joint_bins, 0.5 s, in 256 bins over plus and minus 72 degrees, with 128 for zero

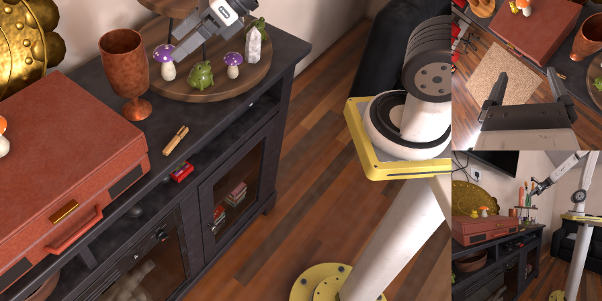R joints 27 -12 144 85 29 88, 467 -79 1152, 77 14 -62, 0 -97 -23, 68. Camera 439 424 1518, -5 -62 -78, -100 8 0

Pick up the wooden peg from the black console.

127 131 125 112 126 128 157
